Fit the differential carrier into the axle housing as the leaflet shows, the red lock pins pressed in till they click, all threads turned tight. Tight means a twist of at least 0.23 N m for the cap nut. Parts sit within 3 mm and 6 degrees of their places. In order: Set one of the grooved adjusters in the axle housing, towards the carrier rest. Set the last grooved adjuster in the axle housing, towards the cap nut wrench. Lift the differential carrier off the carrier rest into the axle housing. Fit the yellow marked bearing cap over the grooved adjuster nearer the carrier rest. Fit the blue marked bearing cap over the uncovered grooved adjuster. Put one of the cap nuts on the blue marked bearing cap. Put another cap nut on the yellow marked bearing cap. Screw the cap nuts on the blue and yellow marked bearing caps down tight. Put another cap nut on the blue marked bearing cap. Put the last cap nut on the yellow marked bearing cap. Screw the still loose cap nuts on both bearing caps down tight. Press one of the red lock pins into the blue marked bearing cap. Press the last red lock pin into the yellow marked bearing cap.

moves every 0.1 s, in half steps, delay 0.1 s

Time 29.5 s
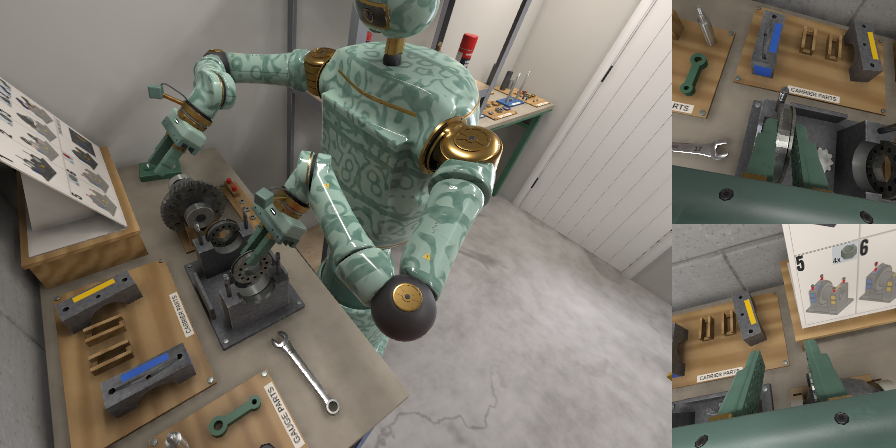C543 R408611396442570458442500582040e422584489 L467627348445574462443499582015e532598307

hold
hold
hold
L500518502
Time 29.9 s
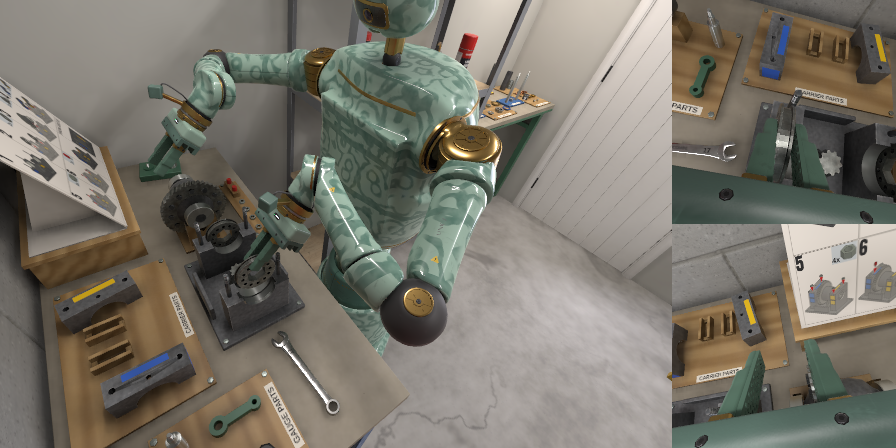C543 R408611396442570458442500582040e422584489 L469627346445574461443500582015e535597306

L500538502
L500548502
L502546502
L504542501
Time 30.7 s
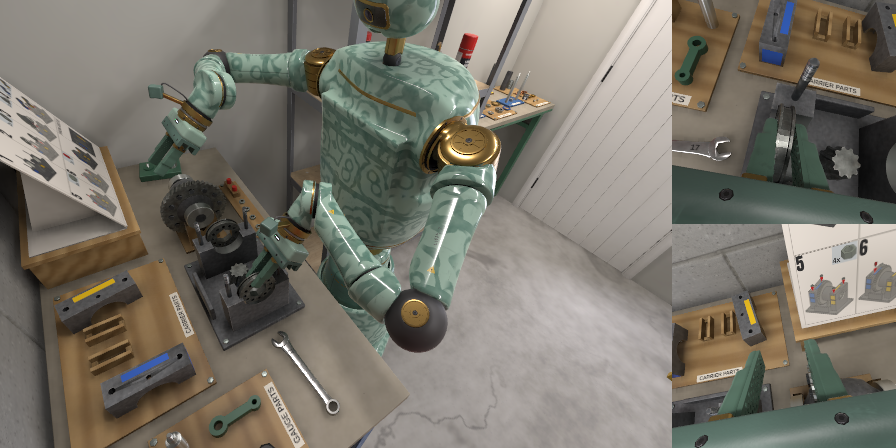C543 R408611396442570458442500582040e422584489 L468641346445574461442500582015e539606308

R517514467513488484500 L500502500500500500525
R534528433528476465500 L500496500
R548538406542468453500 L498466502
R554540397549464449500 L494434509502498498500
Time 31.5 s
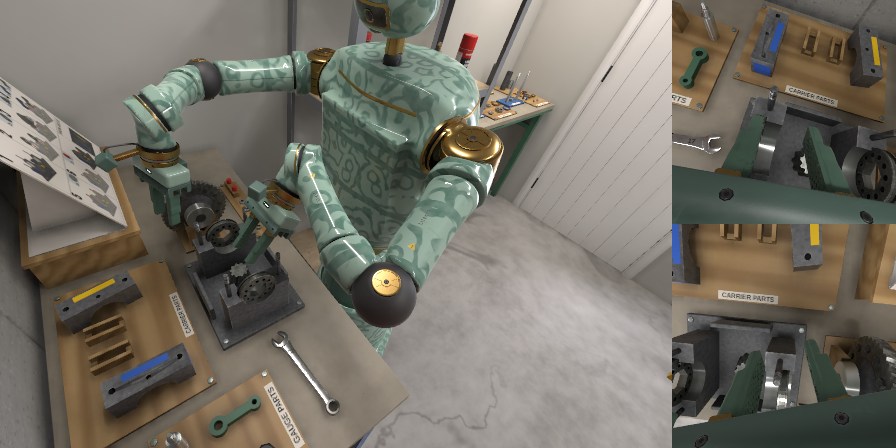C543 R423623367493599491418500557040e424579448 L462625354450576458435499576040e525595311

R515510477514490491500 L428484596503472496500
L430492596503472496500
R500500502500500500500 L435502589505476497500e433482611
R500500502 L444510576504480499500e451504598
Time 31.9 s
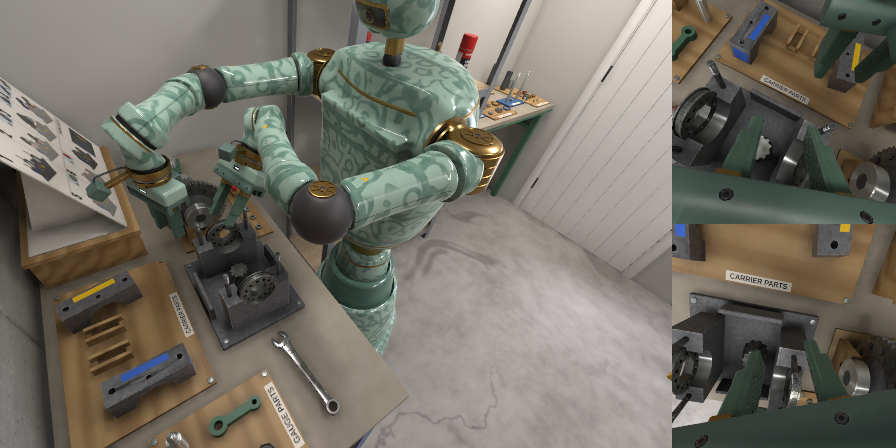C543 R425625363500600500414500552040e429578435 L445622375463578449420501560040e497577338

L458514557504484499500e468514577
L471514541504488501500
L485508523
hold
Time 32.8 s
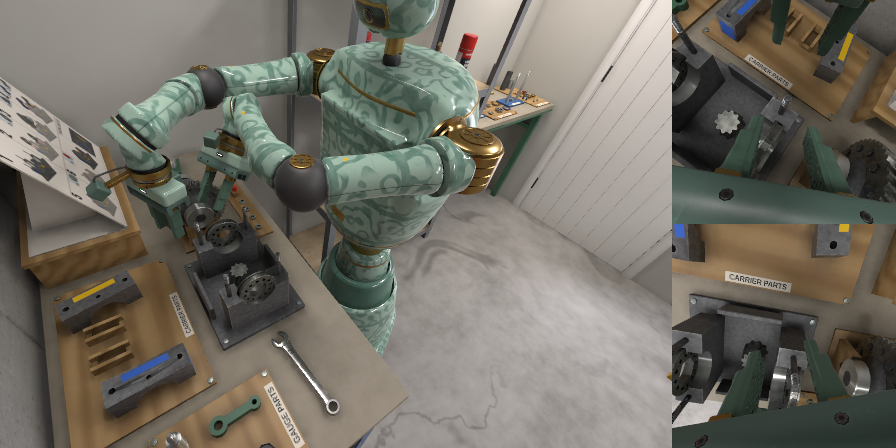C543 R425625363500600500415500552040e429578435 L438624385468579448415500552040e492579351

hold
hold
hold
B500501496
B502503485
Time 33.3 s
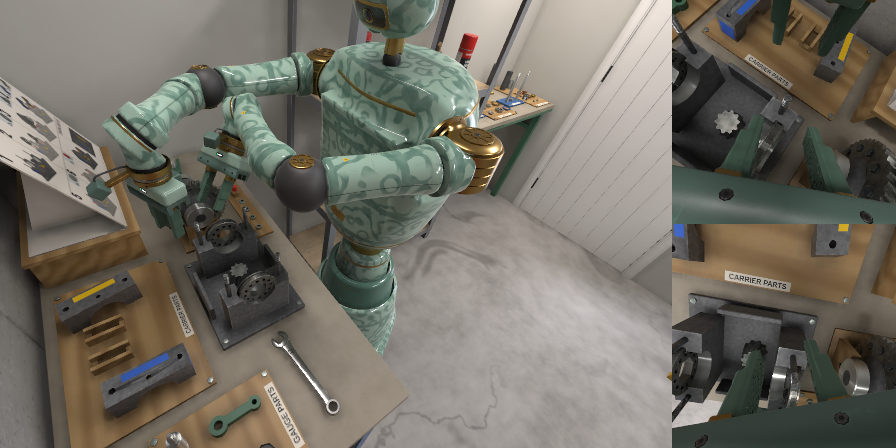C543 R425625363500600500415500552040e429578436 L438624385467579448415500553040e492579351

B504506468
B506508452
B507510440
B508512432
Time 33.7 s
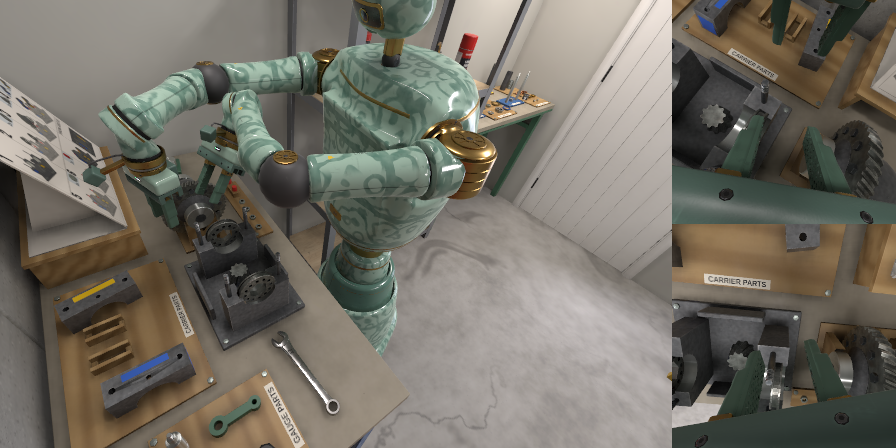C543 R417625375500600500422500562040e430578446 L433624395461579452422500563040e482579354

R502498500 B509513429
B509512430
L500500500 B508511437
B506509448
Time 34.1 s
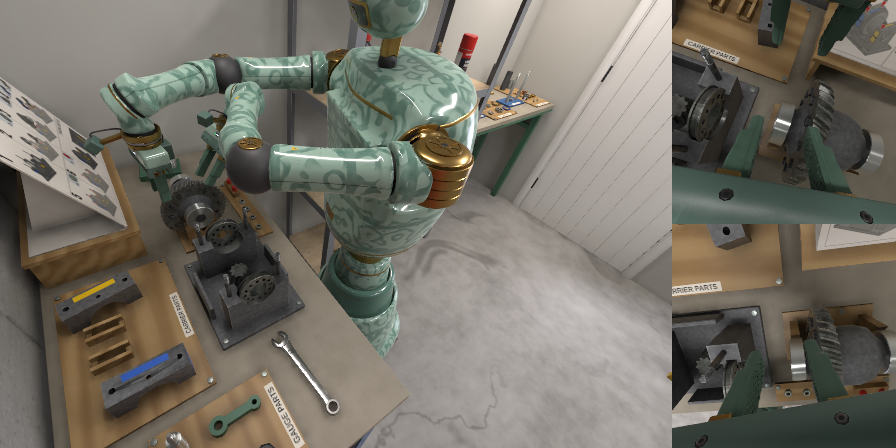C543 R408625396500600500436500577040e435578463 L427624412452579461436500577040e468579362

B504507462
B502504479
hold
hold
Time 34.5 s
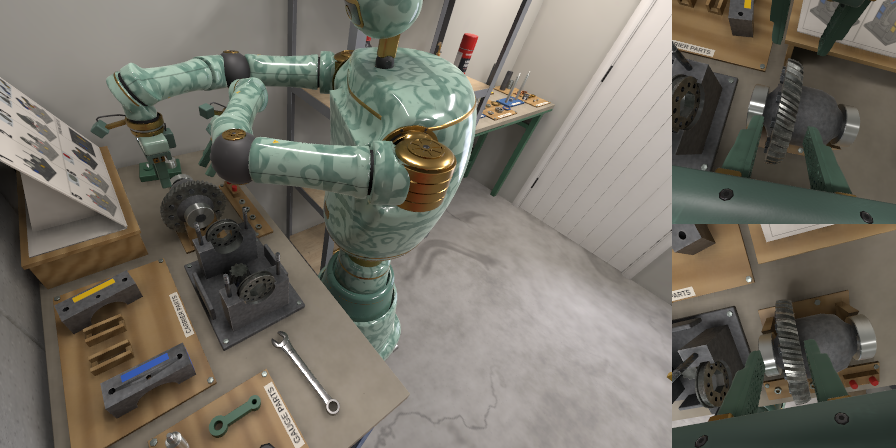C543 R406625404500600499442501581040e438578469 L427624419450579465442500582040e463579366

hold
hold
R499536506 L500524502
R498574510 L498550502
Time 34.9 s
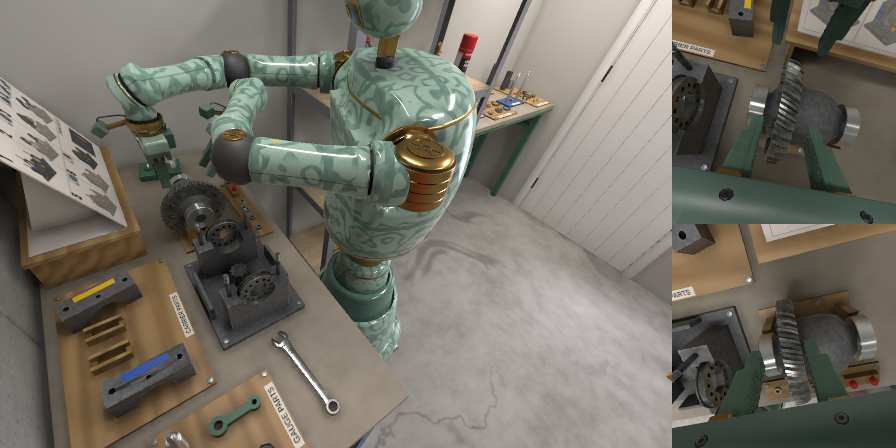C543 R406626404500600499442500581040e438578469 L427625418450579465442500581040e463579366

R498586510502502500500 L492564500500502500500
R499568506 L489560496
R502540500 L487550491500502500500
L488536489
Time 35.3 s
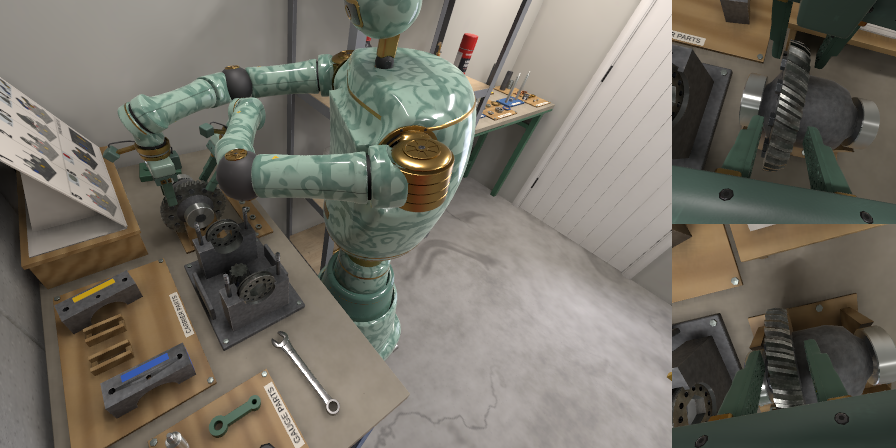C543 R406642405500600500442500582040e439588469 L424639418450579465443500582040e465591366

L493520494
hold
hold
L500498500
hold
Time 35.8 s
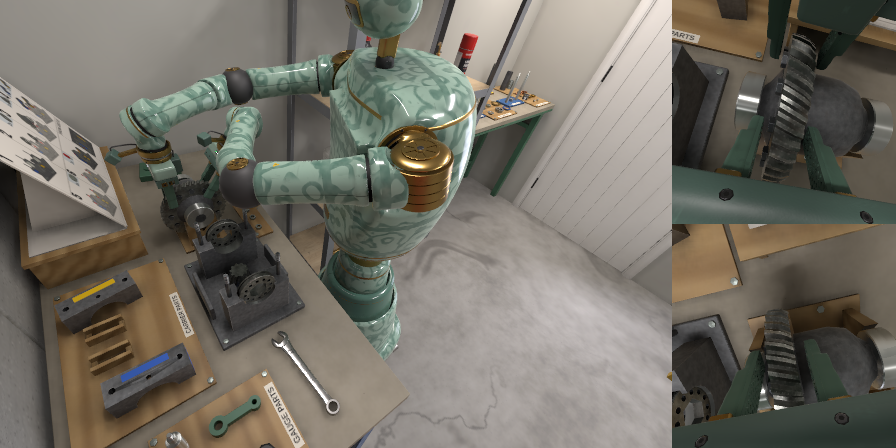C543 R406642405500600500442500582040e439589469 L423641417449579465443500582040e465593365

R500498500500500500460 L500498500500500500460
hold
hold
hold
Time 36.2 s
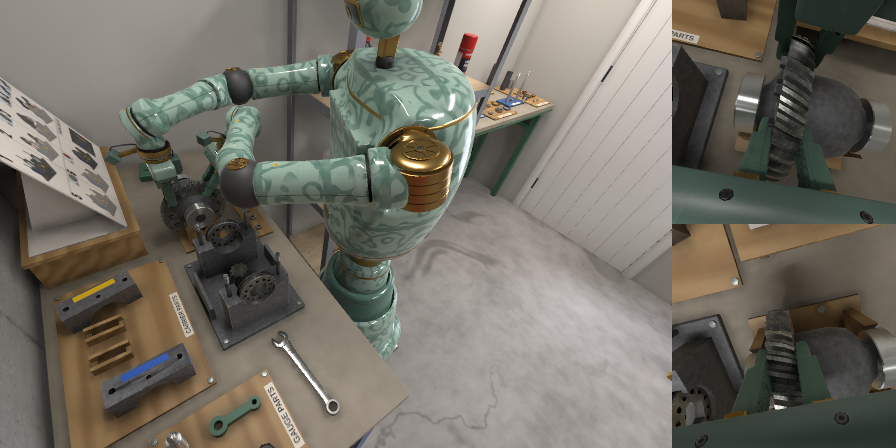C543 R406642405500600500442500582023e439588469 L423641417449579465443500582022e465593365

R500494502 L502494498
R500468502 L502468498
R500436502 L502436498
R502398502 L502398500e490440498
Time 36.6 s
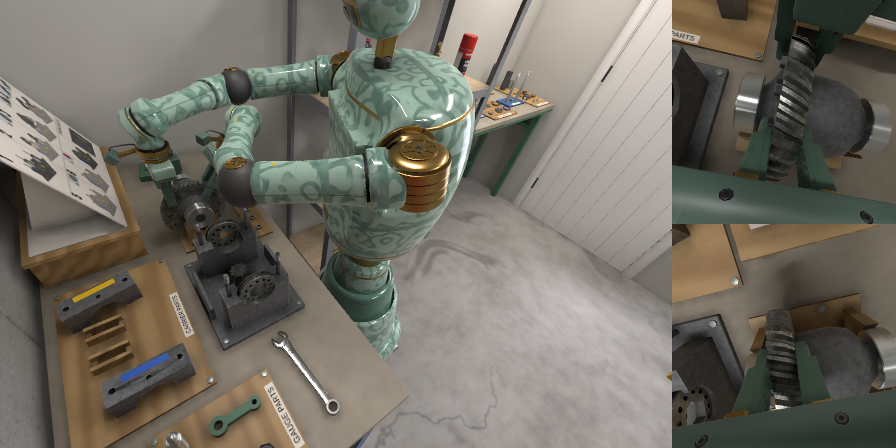C543 R405640405503600499443502582023e439587470 L422638417452580464444503583023e464590365

R505376505 L509364504
R506358501 L512360502
R502368498500500508500 L508370500502502509500e496402489
R506386491500504508500 L512390490502504509500e500412478
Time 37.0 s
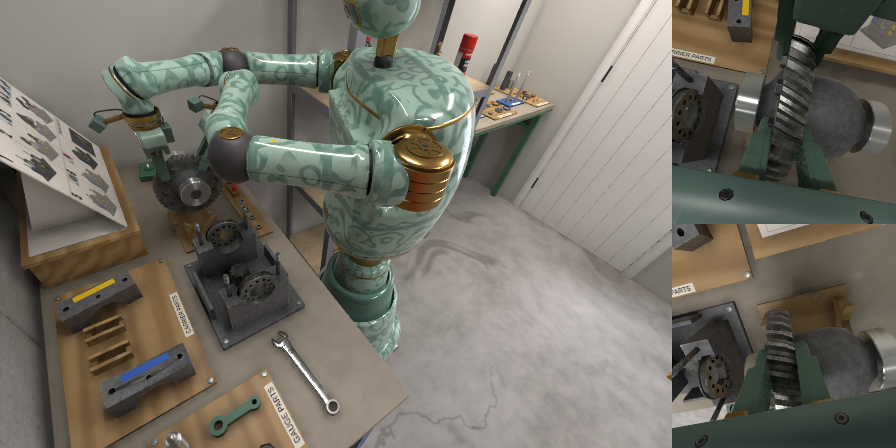C543 R406617405502600500443502582023e438572469 L423616417451580465444503583023e463573365

R515404487501508506500 L524404482503510507500e503424464
R527414477501514506500 L537416469503514507500e505440446
R537426471501518506500 L549428459503518507500e508450432
R544442462501522506500 L557442448503524507500e511462416
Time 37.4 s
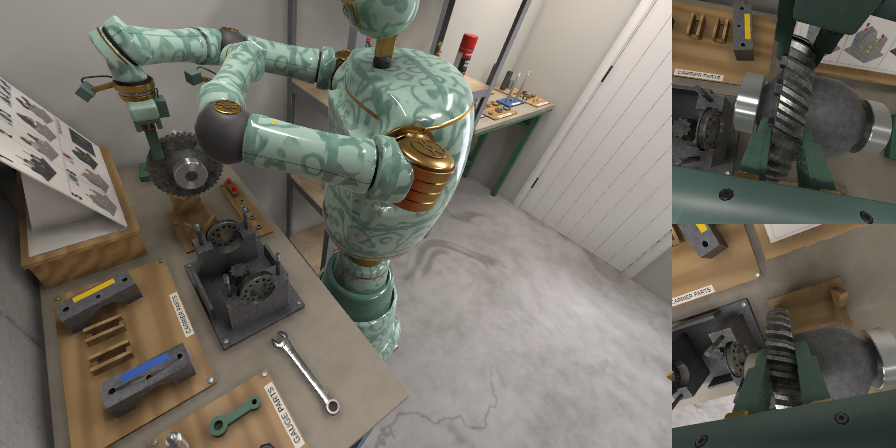C543 R411603400502600500452501588023e439562465 L429602410448580470453502588023e464562354

R550452457501526504500 L563452441503528505500e515476407
R554462456501528504500 L568462438503528505500e518492402
R553464458501528504500 L565464440503528505500e525484405
R548468467501524504500 L559468449503524505500
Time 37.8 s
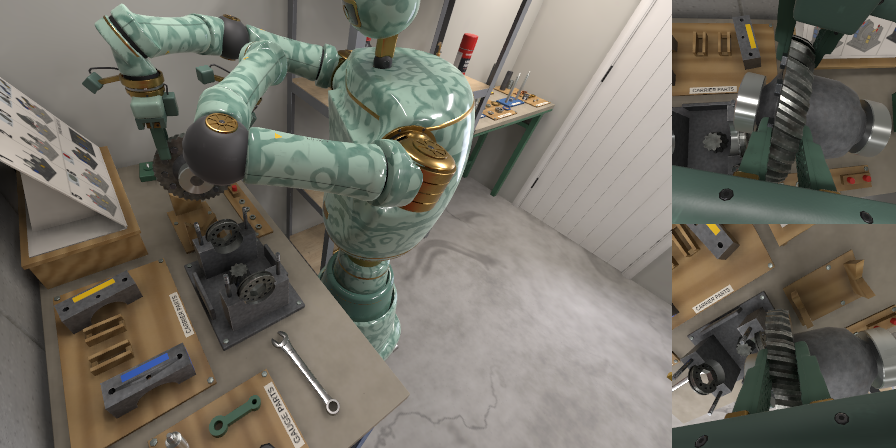C543 R420599391502600500472501596023e442555460 L440597397442580482472502596023e467560335

R538470475501518504500 L547472461503520505500
R521474488501510504500 L529476479
L515480497
R503480505
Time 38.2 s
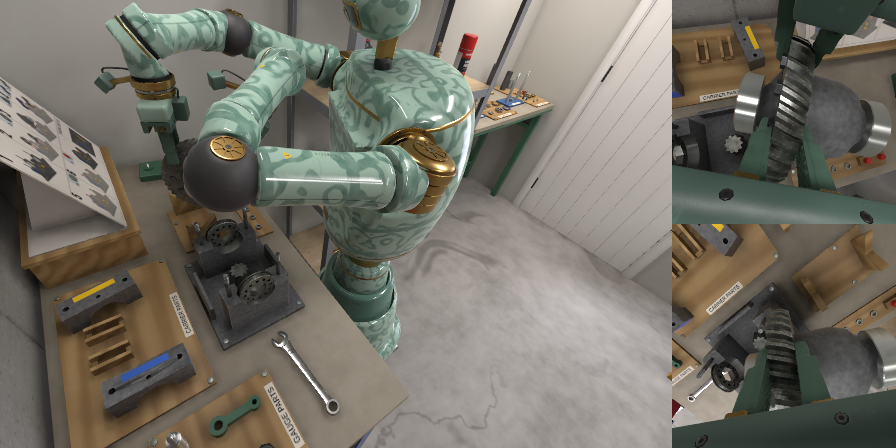C543 R425597387502600499481501598023e443553457 L446596391441579487482502598023e470560327

L509480506
B500500501
B499499509
B498496523
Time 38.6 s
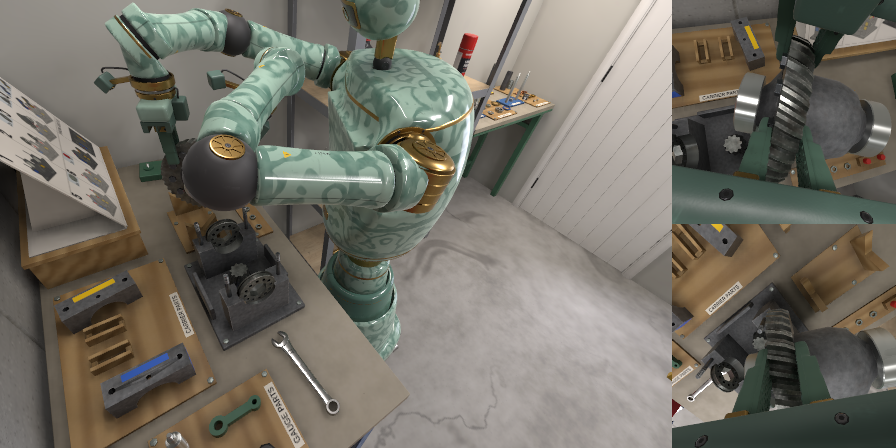C543 R425597386502600499480501598023e443553457 L446596391441579487481502598023e471560326

B496493540
B495491554
B494490565
B494489570
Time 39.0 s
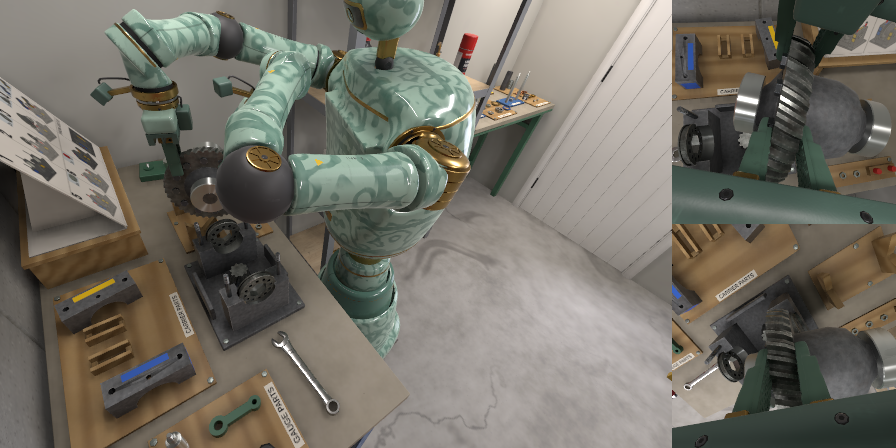C543 R432597373502600500466501594023e439553445 L452596380443579478467502594023e486560321

B494488570
L509480506503500505500 B494489565
B495491556
B496493544
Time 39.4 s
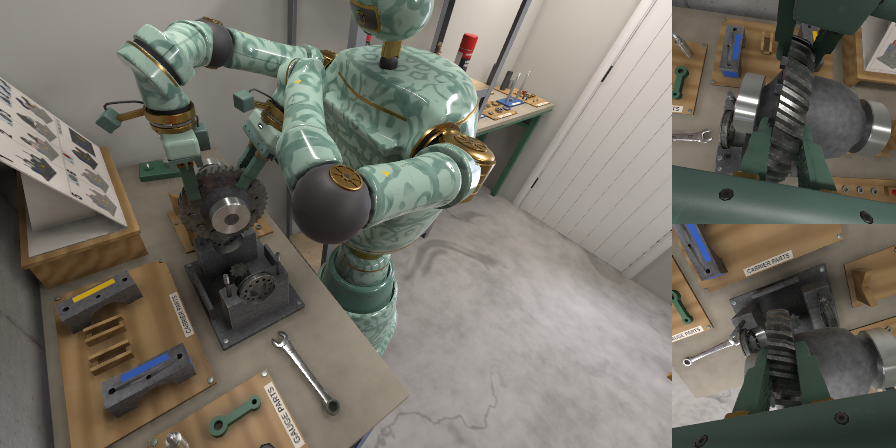C543 R445597358502600500449501586023e438553430 L463596368448579468450502586023e508560316

B497495528
B498498512
hold
L506480509
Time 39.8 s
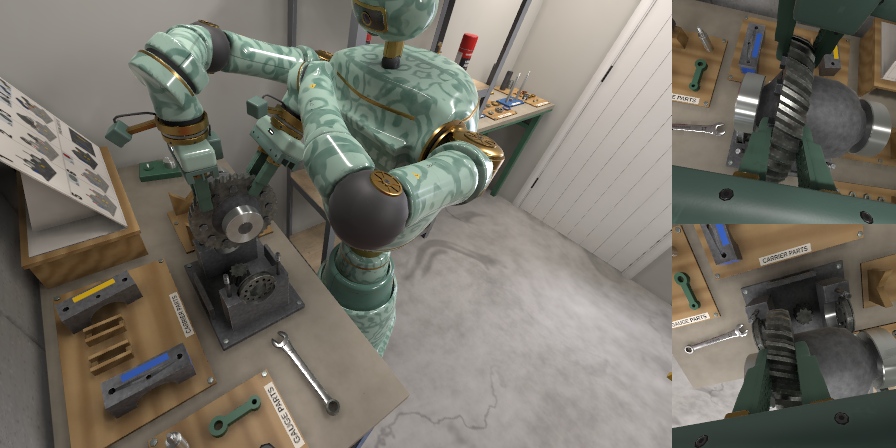C543 R449597354502600500445501583023e438553426 L466596366450579465445502584023e514560316

hold
hold
hold
hold
R510506500500498502500 L513508505500498502500
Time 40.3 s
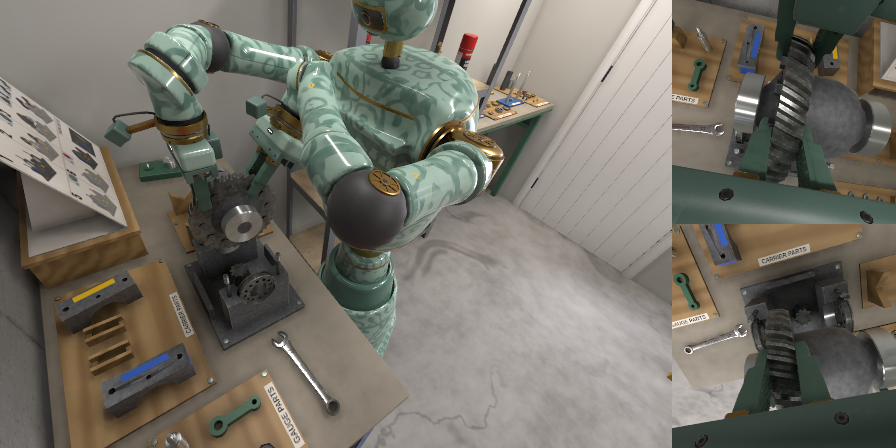C543 R448597354502600500445501583023e438553426 L466596366450579465445502584023e513560316

R515534497500496502500 L518536502500496502500
R515552497502496502500 L518554502500496502500
R510548500503498505500 L513552505501496504500e495562493
R507540504503498505500 L511542506e497562495
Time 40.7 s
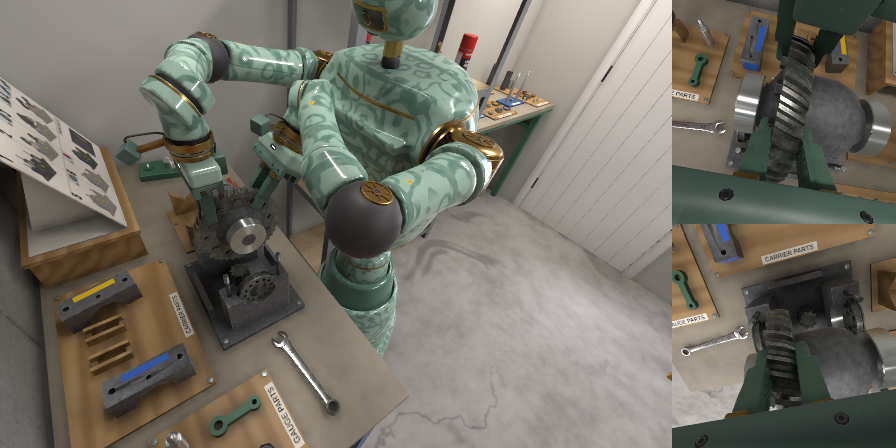C543 R450608353502600498443502582023e436562425 L467607365451579463443503582023e512570315

R507528506 L511530508e501542494
R505506507 L509508508e501514496
R505490505 L509492508e501494496
Le501486496
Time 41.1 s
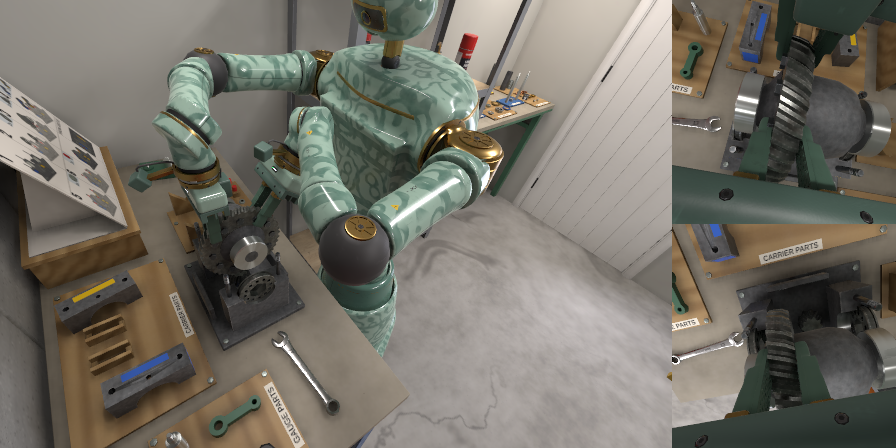C543 R450617353501600499442502582023e435566425 L467615365451579463443503582023e512577315

Le500486498
Le500488498
Le503488496
R503484505 L509486508e501492494
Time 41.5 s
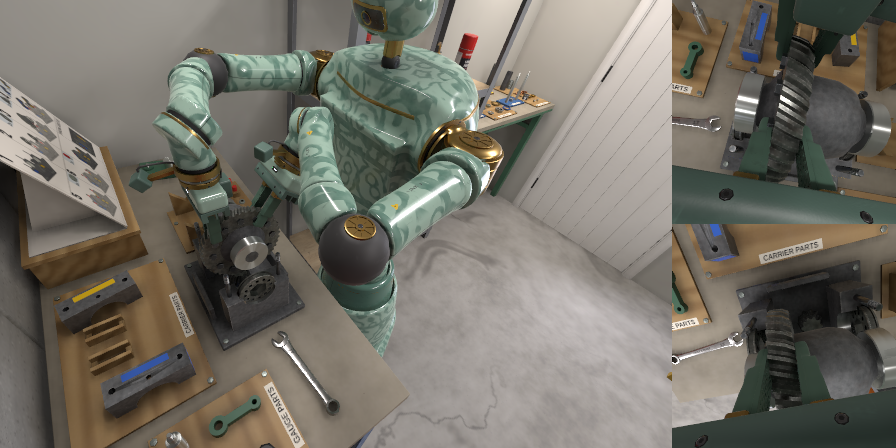C543 R450617353501600499442502582023e435566425 L467615365451579463443502582023e512577315

R505502505 L509504508503500505500e503514496
R505520505505500505500 L509524506e507536493
R505532503 L509534506e512546492
R505532505505500503500 L509534506504500503500e511542496
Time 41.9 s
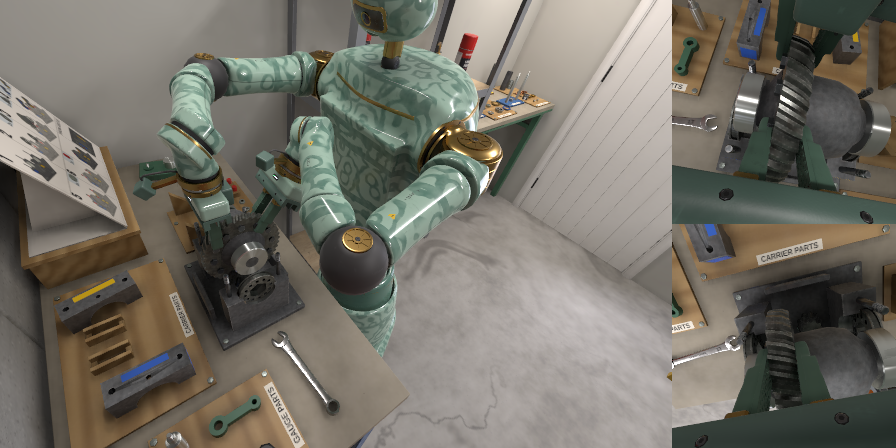C543 R450623353500600499442500582023e435570424 L467622365449578464443501582023e513585315

R505530507 L511532508e511540498
R505530507 L510532510e510538500
R503528507 L509532508e512538502
R503530507 L509532508e514538501
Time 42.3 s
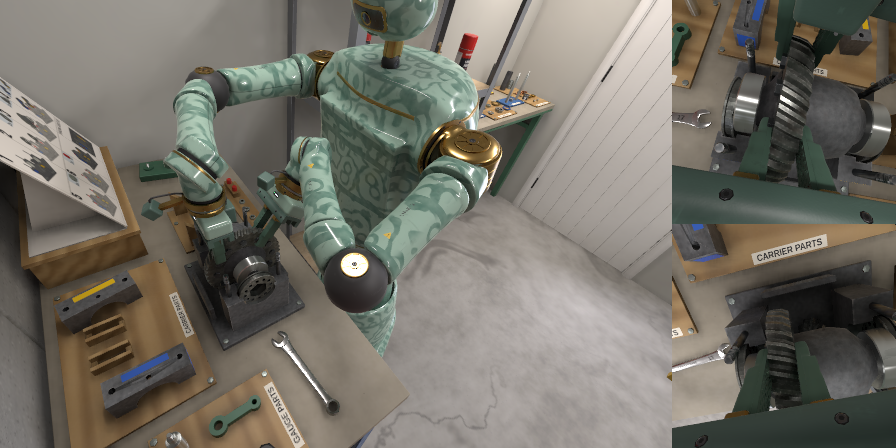C543 R450634353500600500442500582023e435576424 L467632365449578464443500582023e516596316

R505524507 L509526508e512530500
R505514505 L509518508e508518500
R505500505 L511502508e502506498
L509500506e502502498
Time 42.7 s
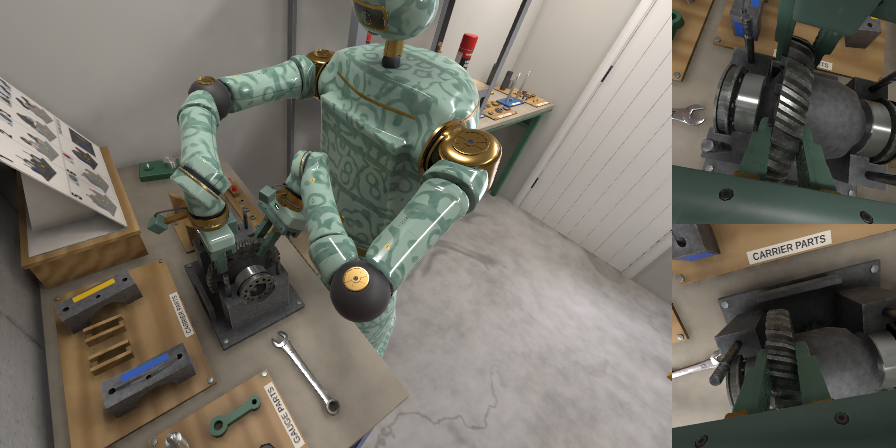C543 R450639353499600500442499582023e436580424 L467638365448578464443500582023e518602316

Le500498498
Le500500498
Le500502498
Le500500498
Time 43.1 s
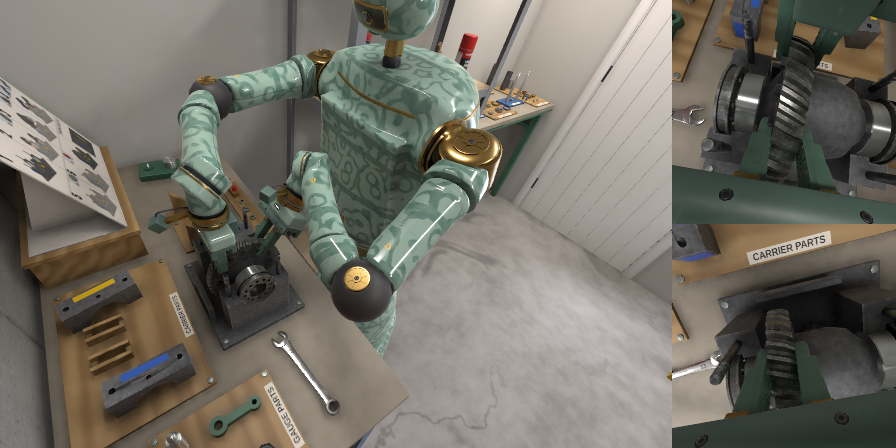C543 R450639353499600500442499582023e436580424 L467638365448578464443500582023e518602316

R502484502502500500500 L505484505500500500500
hold
hold
R504482503 L507484506
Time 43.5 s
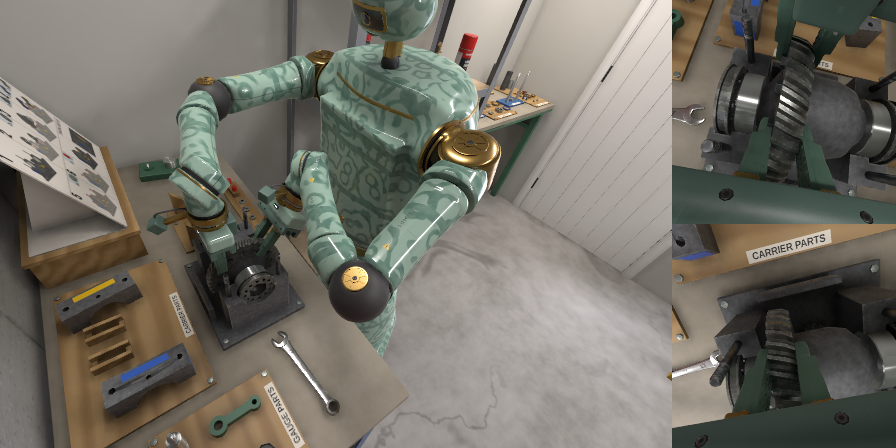C543 R450639353500600501442499582023e436580424 L467637365449579465443500582023e518601316

hold
R504482503500500502500
L509482506
hold
R504482503502500500500
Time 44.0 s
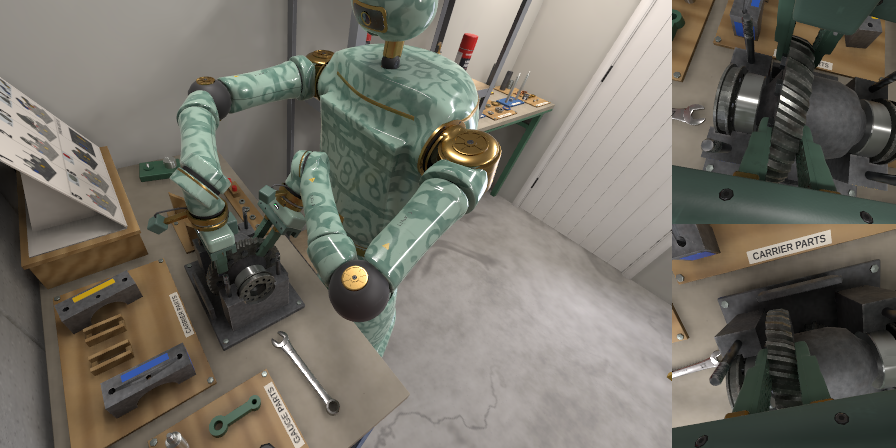C543 R451639353500600500442500581023e436580424 L467637365449578464442500582023e517600316

hold
R503498505500500502538 L504498503500500502538
hold
R503502505502500500500
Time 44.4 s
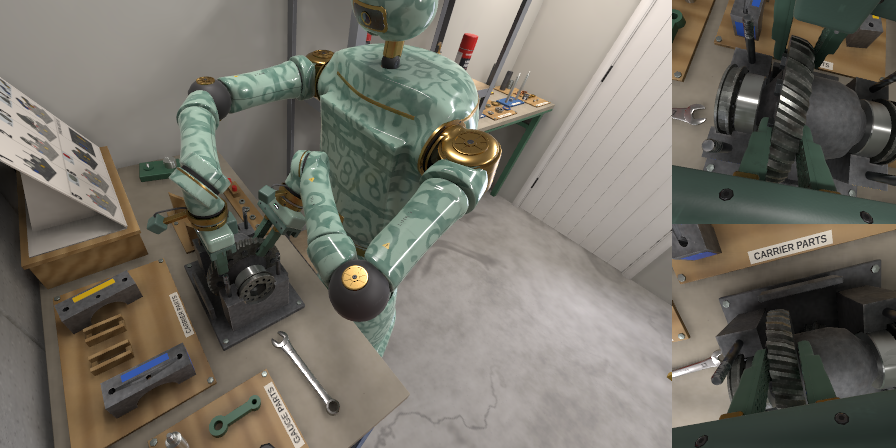C543 R451638353499600499442500581059e436580424 L467637365449578465443499582047e518601316

hold
R500500500 L500502500
R489478494502502500500 L502476500
R470450486 L503444495502502500500e489440485
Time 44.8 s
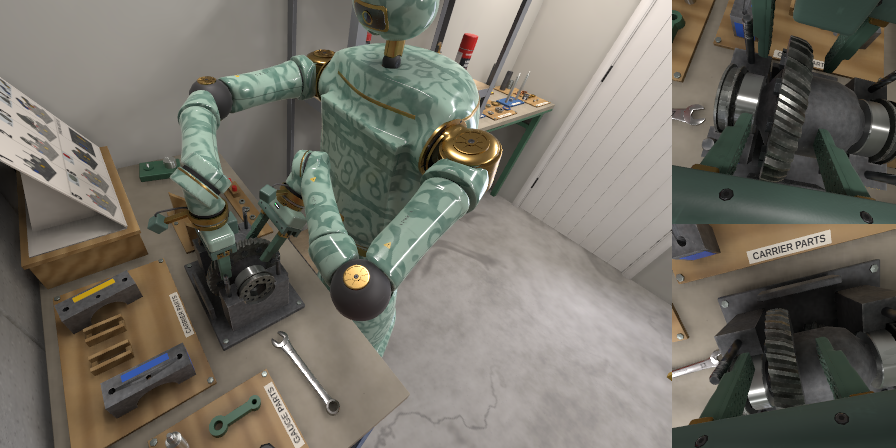C543 R450638353499600501442499581061e436579423 L468637365449578464442500582061e517599316

R439436490497498505500 L502420468500502502500e507414465
R411440504494492509500 L501412433497500504500
R394470528491488513500 L501428402497500505500
R391512545489488512500 L504456380497500505500
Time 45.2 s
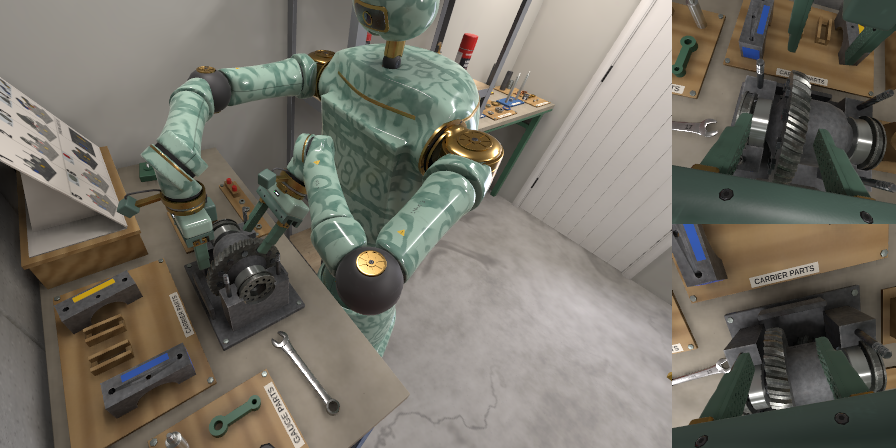C543 R439628352496600499441498580061e435574424 L468623358447577464443499582061e520587310

R395552546489488514500 L502474368494500507500
R401574537489488514500 L501478365493498507500e614540462
R417584526489490512500 L503480374493498507500e603532474
R431584517489490512500 L504482389494500507500
